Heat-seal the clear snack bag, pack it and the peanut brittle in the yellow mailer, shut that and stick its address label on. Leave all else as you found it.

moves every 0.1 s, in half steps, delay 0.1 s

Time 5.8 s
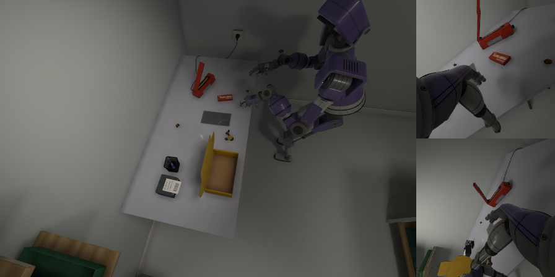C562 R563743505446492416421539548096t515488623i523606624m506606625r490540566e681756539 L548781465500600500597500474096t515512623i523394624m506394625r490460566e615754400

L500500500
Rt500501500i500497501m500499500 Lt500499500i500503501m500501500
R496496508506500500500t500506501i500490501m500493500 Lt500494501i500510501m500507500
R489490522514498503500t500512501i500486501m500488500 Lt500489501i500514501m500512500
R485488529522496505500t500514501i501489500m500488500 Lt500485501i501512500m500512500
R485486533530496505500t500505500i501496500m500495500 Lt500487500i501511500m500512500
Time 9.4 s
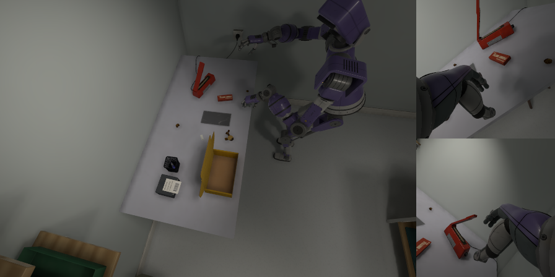C562 R542728546443582497418443496072t515503624i524590626m506590625r490540566e654726579 L548781465500600500597500474050t515486624i524421626m506421625r490460567e615753400

hold
B504502501
B514508503
B527516505
B539522507
B548527508
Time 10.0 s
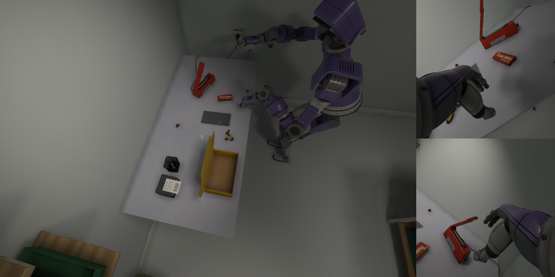C562 R533727543442582497418442495072t515503624i524590626m506590625r490540566e647726577 L540781462500600500597500475050t515486624i524421626m506421625r490460567e609754398

B552530509
B552530510
B549528509
B543524508
B532518506
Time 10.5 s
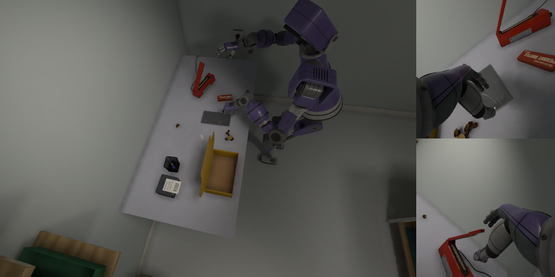C562 R496728530443582495418443492072t515503624i524590626m506590625r490540566e607726568 L506782449500600500598500479050t515486624i524421626m506421625r490460567e577753388

B520511504
hold
hold
L504500502 B500500500
L500512502
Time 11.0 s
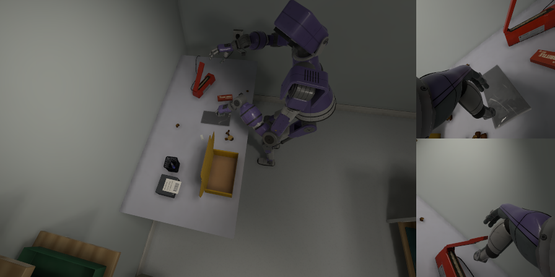C562 R491728528443582494419443492072t515503624i524590626m506590625r490540566e601726567 L501781447500600500598500479050t515486624i524421626m506421625r490460567e571753386

L496530504
L498544508500498500500
L502550512
L500548510
L498544508
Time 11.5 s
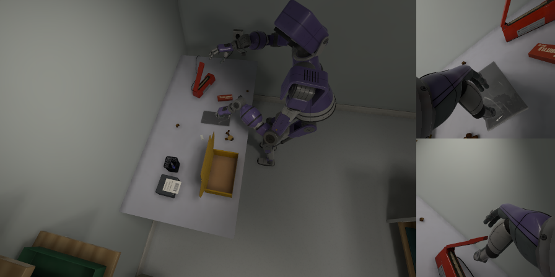C562 R490728528443582494419443492072t515503624i524590626m506590625r490540566e600726567 L501792449500600500598500480050t515486624i524421626m506421625r490460567e574755389

L500536508
L504528508
L502516504
hold
hold
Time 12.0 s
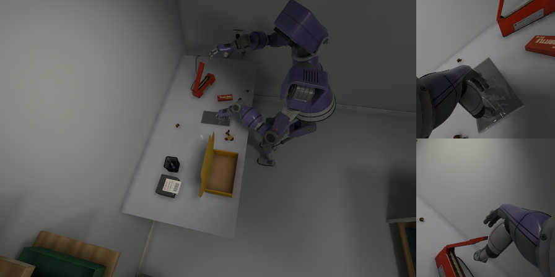C562 R490728528443582494419443492072t515503624i524590626m506590625r490540566e600726567 L501799451500600500598500480050t515486624i524421626m506421625r490460567e575756390

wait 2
L500500500
L500502500
L500504500
L500504500t500497500i500503500m500503500
Lt500495500i500505500m500505500
Lt500495500i500506500m500505500
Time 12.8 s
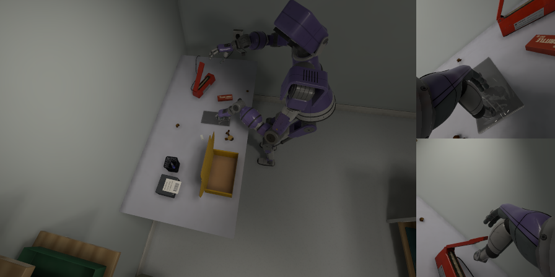C562 R490728528443582494419443492072t515503624i524590626m506590625r490540566e600726567 L501799451500600500598500480047t515485624i524423626m506422625r490460567e575756390

Lt500495500i500506500m500505500
Lt500496500i500506500m500505500
Lt500496500i500506500m500505500
Lt500496500i500506500m500505500
Lt500496500i500506500m500505500
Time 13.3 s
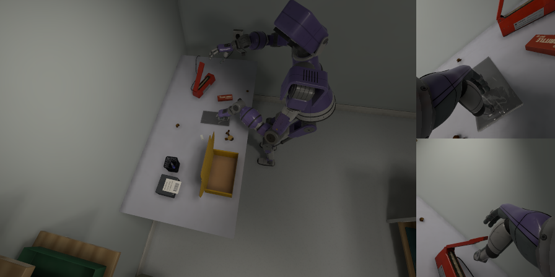C562 R490728528443582494419443492072t515503624i524590626m506590625r490540566e600726567 L501799451500600500598500480031t515478624i524432626m506431625r490460567e575756390

Lt500495500i500506500m500505500
Lt500495500i500506500m500505500
Lt500495500i500506500m500505500
Lt500495500i500506500m500505500
Lt500495500i500507500m500505500
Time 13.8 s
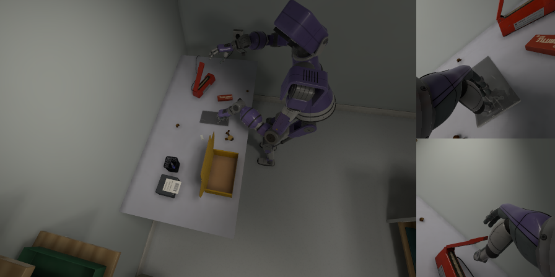C562 R490728528443582494419443492072t515503624i524590626m506590625r490540566e600726567 L501799451500600500598500480016t515471625i524442626m506439625r490460567e575756390

Lt500495500i500507500m500505500
Lt500495500i500507499m500505500
Lt500495500i500507498m500505500
L500502500t500495500m500506500
Lt500495500m500506500
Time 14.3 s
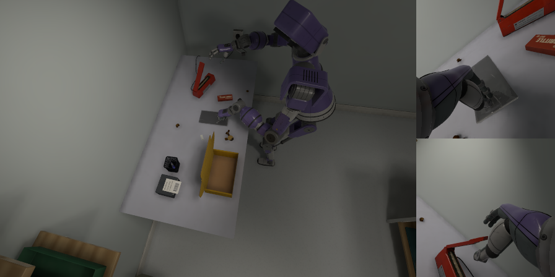C562 R490728528443582494419443492072t515503624i524590626m506590625r490540566e600726567 L500799451500600500598500480000t515463625i524452625m506447626r490460567e575756390

Lt500494500m500506500
Lt500493500i499501500
Lt500492499
Lt500494498i499503499m500503498r500500499
L500498500t500490496i498505498m500505497r500500498
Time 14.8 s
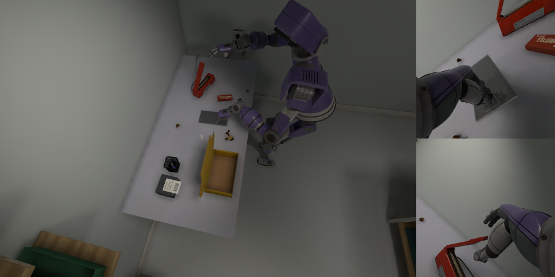C562 R490728528443582494419443492072t515503624i524590626m506590625r490540566e600726567 L501799451500600500598500480000t515460626i524452625m506451627r490460567e576756390

L500490500t501485494i497507497m499508495r500500497
L500484500t501483493i497507497
L498484502500498500500t501494497i500498500m500499498r500500499
L496490502t500513500i502483502m501481501r500500501
L494494504500498500500t500526500i500471501m502468502r500500502
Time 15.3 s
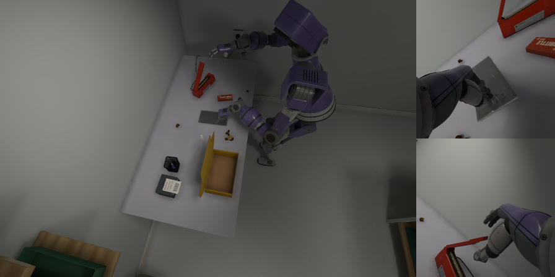C562 R490728528443582494419443492072t515503624i524590626m506590625r490540566e600726567 L500797451500600500598500481000t515458624i524452625m506451625r490460564e575756390

L494498504500498500500t500526500i500478500m500475500r500500502
L496502504500496500500i498484499m499486499
L496504504
L496508504
L498512504
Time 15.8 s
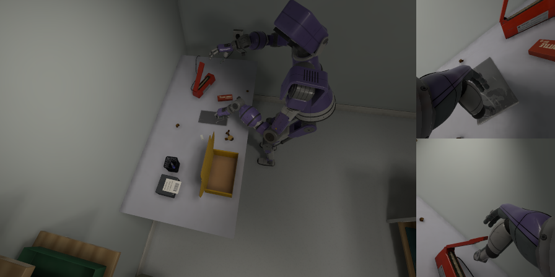C562 R490728528443582494419443492072t515503624i524590626m506590625r490540566e600726567 L499797452500600500599500483049t515485624i524421626m507421626r490460566e574756393

L500512504
L500512504
L500508502
hold
hold
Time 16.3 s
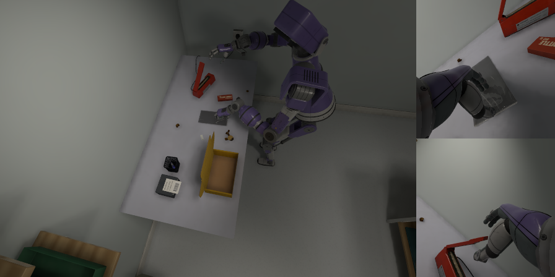C562 R490728528443582494419443492072t515503624i524590626m506590625r490540566e600726567 L499799453500600500599500483050t515485624i524421626m506420626r490460566e574756393

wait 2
L500502500
L500504500
L500504500
L500504500
hold
L502502500
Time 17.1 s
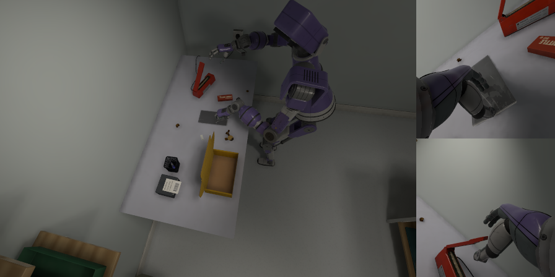C562 R490728528443582494419443492072t515503624i524590626m506590625r490540566e600726567 L499800453500600500599500483050t515485624i524421626m506421626r490460566e574756393

L502504500
L500504500
Lm500500499
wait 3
Lt500495501i500505500m500504501
hold
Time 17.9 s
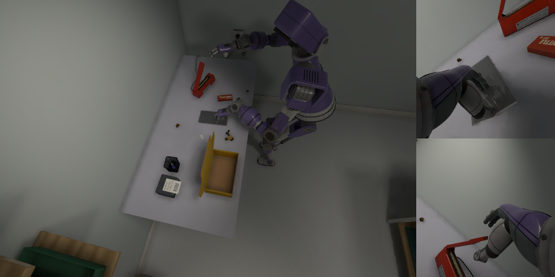C562 R490728528443582494419443492072t515503624i524590626m506590625r490540566e600726567 L499800453499600500599501483050t515486624i523421625m506421625r490460566e575757393

Li500505500m500504500
Lt500495500i500505500m500505500
Lt500495500i500505500m500505500
Lt500494499i500506500m500505500
Lt500494499i500506500m500505500
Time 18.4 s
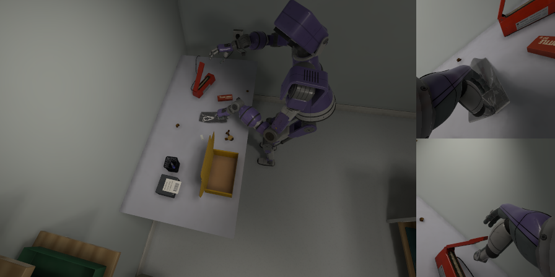C562 R490728528443582494419443492072t515503624i524590626m506590625r490540566e600726567 L499800453500600500599500483039t515482625i523428626m506427625r490460566e575756393

L500502500t500494500i500506500m500505500
Li500506500m500505500
Lt500495500i500506500m500505500
L500504500t500494500i500506500m500505500
Lt500493500i500506500m500505500
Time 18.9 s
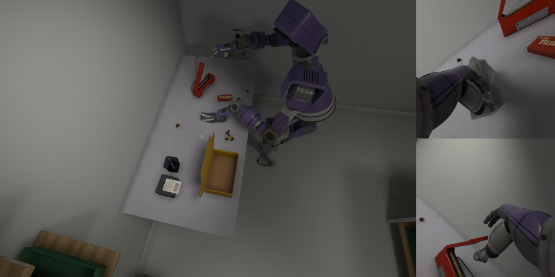C562 R490728528443582494419443492072t515503624i524590626m506590625r490540566e600726567 L499800453500600500599500483025t515475625i524437626m506435625r490460566e575756393

Lt500494500i500506500m500505500
Lt500492499i500507499m500505500
L500504498t500491499i500507499m500505500
Li500507499m500505500
L500502498t501492499i500507499m500505500
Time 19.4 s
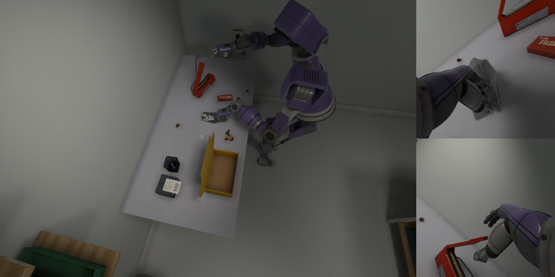C562 R490728528443582494419443492072t515503624i524590626m506590625r490540566e600726567 L499800453500600500599500483009t514469625i524445626m507443625r490460566e574756393

Lt501498499i499507499m500506500
Lm500506500
L500504500m500506500
Lt501494499m499501499
Lt501488497i499503499m499502498r500500498
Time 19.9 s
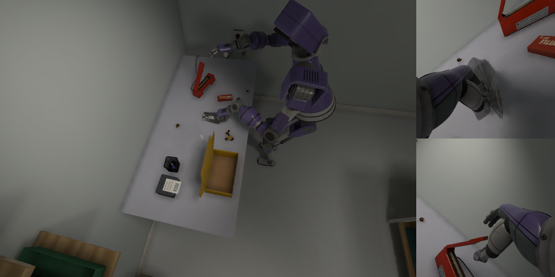C562 R490728528443582494419443492072t515503624i524590626m506590625r490540566e600726567 L499800453500600500599500483000t515467625i523453625m507451626r490460566e575756393

Lt502483495i498505498m499504497r500500497
L500502500t502483495m499506497r500500497
Lr500500497
Lm500505497r500500497
Li498507497r500500497
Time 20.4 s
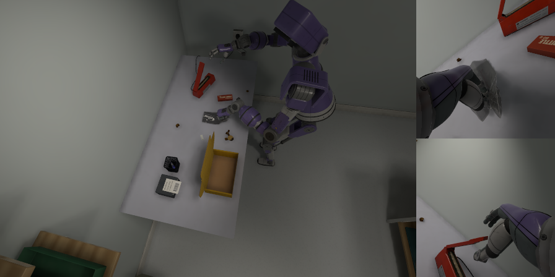C562 R490728528443582494419443492072t515503624i524590626m506590625r490540566e600726567 L499800453500600500599500483000t514464624i523452625m505452625r490460562e575756393

Lr500499497
Lr500499497
hold
Lr500499498
R496500500 L500498500
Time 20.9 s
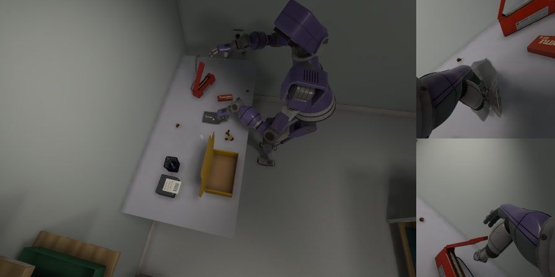C562 R490728528443582494419443492072t515503624i524590626m506590625r490540566e600726567 L499800453500600500599500483000t515463624i523451625m507451625r490459557e575756393

R484496497 L500484500r500499499
R468490493 L500466500r500499499
R446480488 L498446500
R429480485500498500500 L500438506
R416484487 L501438520502506500500
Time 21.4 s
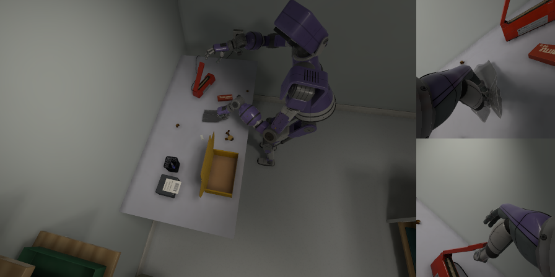C562 R479724525443582494418443491072t515503624i524590626m506590625r490540566e589725563 L499790453500600500599500483000t515463624i523451625m507451625r490457556e573756394

R410494490 L504448540502512502500
R408510496 L505466566502518502500
R412524502 L506482586500524502500
R420532509 L508492596502526504500
R433532511500500502500 L508496600502526504500e468492543
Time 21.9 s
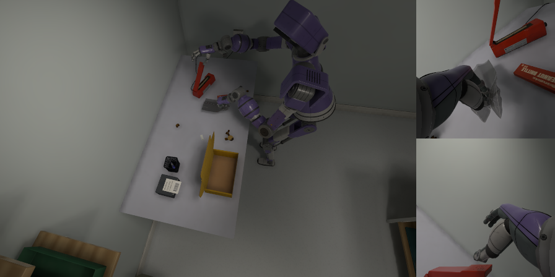C562 R456728525444582493418443491072t515503624i524590626m506590625r490540566e571723552 L500782471498600502594503466000t515463624i523451625m507451625r490457555e566756403

R456526508 L508498598502526504500e447480530
R472516505 L508496594504526504500e439472523
R486508501 L509498584504524502500e457478532
L507498574502522502500e476486539
L508500556502516502500
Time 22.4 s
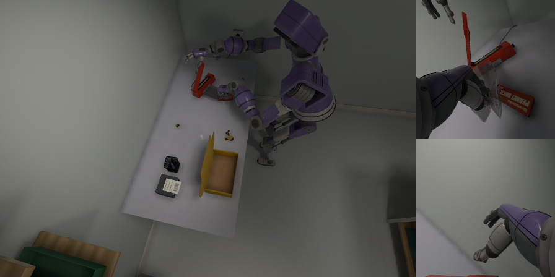C562 R448731526443582493419443491072t515503624i524590626m506590625r490540566e567721549 L502781496495600504584506445000t515463624i523451625m507451625r490457555e555750413

L505498534502510502500
L501498516
hold
hold
hold
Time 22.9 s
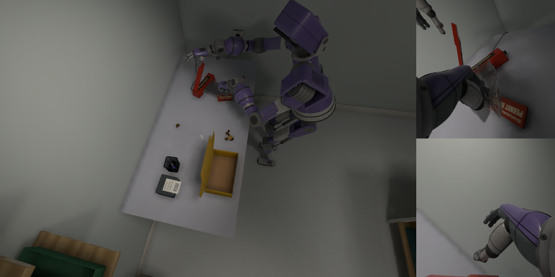C562 R448731526443582493419442491072t515503624i524590626m506590625r490540566e567721549 L503781500494600504581507442000t515463624i523451625m507451625r490457555e554750416

L488502509
L471504523500498502500
L458504536502496504500
R502502502 L452504540502496504500
R512508510 L456506536502498504500
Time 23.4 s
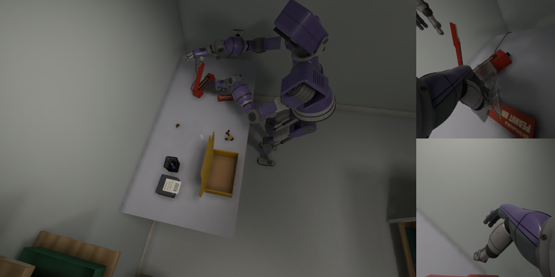C562 R449731526443582493419442491072t515503624i524590626m506590625r490540566e567721549 L496782506493600505582509443000t515463624i523451625m507451625r490457555e552748421

R521516523500500498500 L463508528
R532528537500500494500 L469510525500498502500
R538536546500500492500 L477510519
R538546552502500488500 L488508509
R534552549503500484500
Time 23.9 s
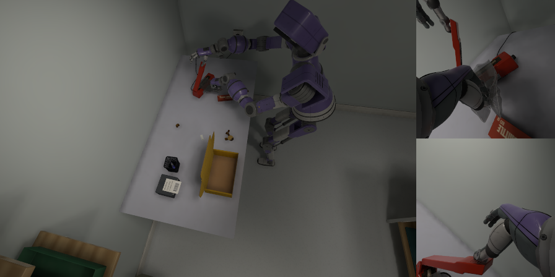C562 R457740536448585494416447491071t516504625i524590626m506590625r490540566e575722556 L487784513491599505583510444000t515463624i523451625m507451625r490457555e548743431

R528560547503500480500
R524564543503500480500t499498500
R520566537501500482500
R519570533501500482500e504494506
R515568527503500484500t499497500
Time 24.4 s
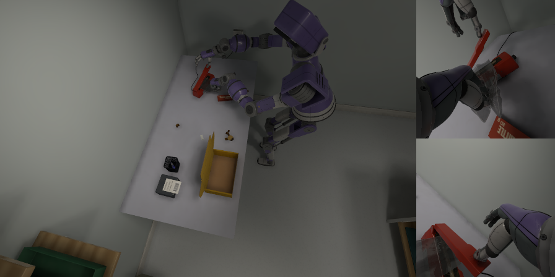C562 R463755546461592495408461490070t516505625i524590626m506590625r490540566e578721559 L487784513491599505583510444000t515463624i523451625m507451625r490457555e548743431

R511564522503500486500t499496499
R509554516500500490500
R508544510500500494500
R504528506t499497500
R502520504t499497500
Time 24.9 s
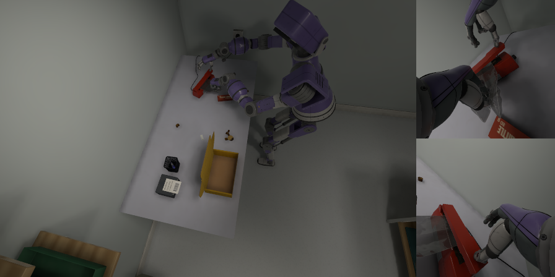C562 R467770551470595496405470489072t515503624i524590626m506590625r490540566e577722558 L487784513491599505583510444000t515463624i523451625m507451625r490457555e548743431

R502514502
R502512502
R500510502t499498500
R500512502
R500518500
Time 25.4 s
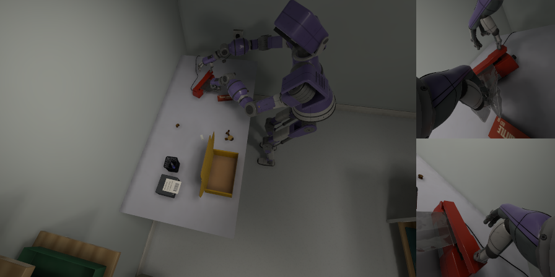C562 R467772551471595496405470490073t515503624i524590626m506590625r490540566e577723557 L487784513491599505583510444000t515463624i523451625m507451625r490457555e548743431

R502526500
R502532500t498499500
R502540500
R502546500
R502550500
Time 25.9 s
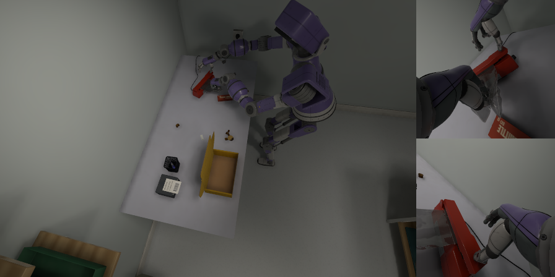C562 R467774551471596496405471490073t515502624i524590626m506590625r490540566e576723556 L487784512491599505582511444000t515463624i523451625m507451625r490457555e548743431

R502550500
Rt498500501
hold
Rt498500501
hold
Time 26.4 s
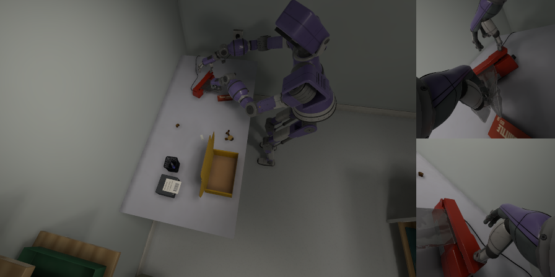C562 R467774552473596496404473490072t516503624i524590626m506590625r490540566e575723555 L488784512491599505583511445000t515463624i523451625m507451625r490457555e548743431

R502550498502498506500
hold
Rt497500501
hold
Rt496501500
R504550498
hold
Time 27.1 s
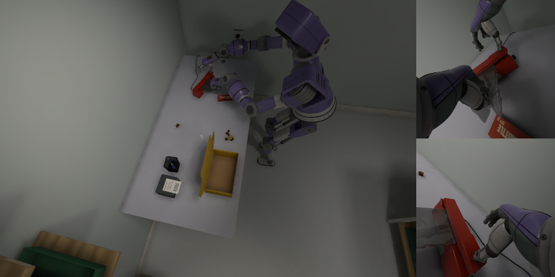C562 R467774552474596497404474490073t516503624i524590626m506590625r490540566e574722555 L488784512491599505583511445000t515463624i523451625m507451625r490457555e548743431

hold
hold
Rt496501501
hold
Rt495501501
hold
hold
hold
Rt495502500
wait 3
Rt495502500
hold
hold
Rt495502500
hold
Rt494502500 L492506506
L490508506
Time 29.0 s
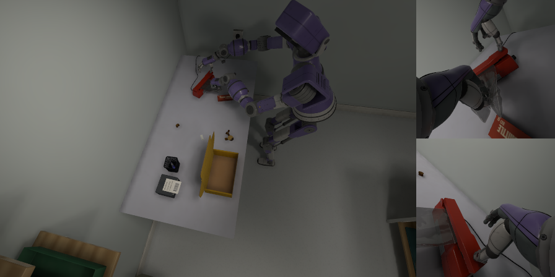C562 R467774552474596497404474490072t515503624i524590626m506590625r490540566e575723555 L488784512491599505582511445000t515463624i523451625m507451625r490457555e548743431

Rt494503500 L492506506
hold
hold
R502534498t494502501i500501500m500501500
R502518498t494498501i500504500m500504500
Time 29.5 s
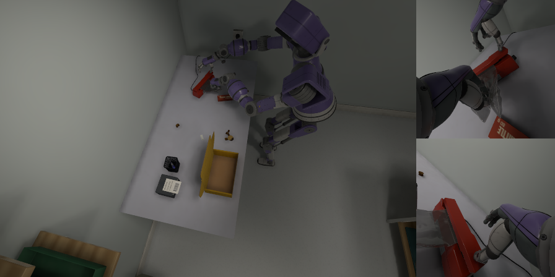C562 R467774551474597497404474490071t515504624i524591626m506590625r490540566e575723556 L487784513491599505582511444000t515463624i523451625m507451625r490457555e548742431

R500502498t494496501
R498486498t495495500
R496468496500500510500
R492448490500500512500t497495499 L502500498
R489428478499498516500t500496499 L514496491
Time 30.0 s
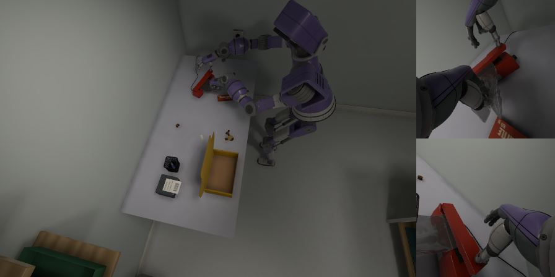C562 R466766550470595497405469490079t510500625i524594626m506594625r490540566e577722558 L486784513491599505583511444000t515463624i523451625m507451625r490457555e548742431

R485416469497498520500t501497499 L529492481
R480412461497500522500t503498500 L543486470
R474416453497500524500t504499500e494496498 L554484458e520526449
R468426445497500524500 L562482447500492498500e528528443
R464430440497500524500t503500500 L565482439502484498500
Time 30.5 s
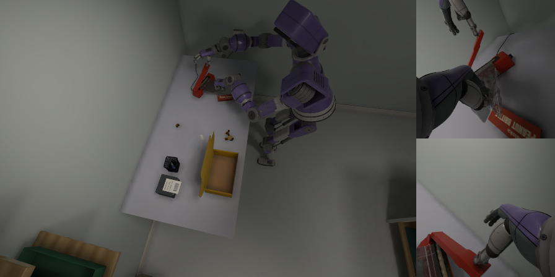C562 R460745541454588495412453490081t513498624i524594626m506594625r490540566e577720559 L496780505490599505583511445000t515463624i523451625m507451625r490457555e551747423

R461436438497500518500 L551486438502474498500
R463446438498500512500t501502500i500498500m500497500 L532494445502468498500
R482466447496506506500t500505500i500496500m500495500 L518498453502464498500
R506490460494512502500i500496500m500495500 L510498456502462498500
R525510473490518500500t500505500i500496500 L508498458502462498500e512506493
